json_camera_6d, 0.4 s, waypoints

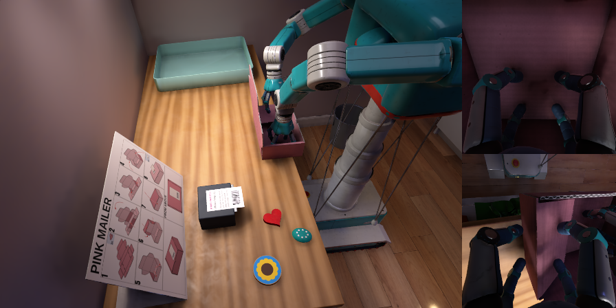R 185 -196 1141, 8 89 44, -66 38 -65, 64, tips 0 -37 123, 41 0 124, 0 40 123, -38 0 123. L 197 -46 1069, 5 67 75, 64 -60 49, 60, tips 0 37 123, 37 0 123, 0 -37 123, -37 0 123. Base. Camera 795, -6 -66 -75
{"right": {"position": [0.185, -0.196, 1.141], "rotation": [0.745, 0.245, -0.621, -0.663, 0.377, -0.647], "gripper": 0.064, "thumb": [0.000, -0.037, 0.123], "index": [0.041, 0.000, 0.124], "middle": [0.000, 0.040, 0.123], "ring": [-0.038, 0.000, 0.123]}, "left": {"position": [0.197, -0.046, 1.069], "rotation": [-0.769, -0.451, 0.453, 0.637, -0.595, 0.489], "gripper": 0.060, "thumb": [0.000, 0.037, 0.123], "index": [0.037, 0.000, 0.123], "middle": [0.000, -0.037, 0.123], "ring": [-0.037, 0.000, 0.123]}, "base": [0.000, 0.000, 0.000]}

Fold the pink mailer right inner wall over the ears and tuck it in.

{"right": {"position": [0.186, -0.174, 1.154], "rotation": [0.755, 0.421, -0.502, -0.653, 0.551, -0.520], "gripper": 0.056, "thumb": [0.000, -0.030, 0.122], "index": [0.037, 0.000, 0.123], "middle": [0.000, 0.038, 0.123], "ring": [-0.028, 0.000, 0.122]}, "left": {"position": [0.199, -0.037, 1.077], "rotation": [-0.768, -0.444, 0.462, 0.638, -0.596, 0.488], "gripper": 0.060, "thumb": [0.000, 0.037, 0.124], "index": [0.047, 0.000, 0.125], "middle": [0.000, -0.037, 0.124], "ring": [-0.037, 0.000, 0.125]}, "base": [0.000, 0.000, 0.000]}
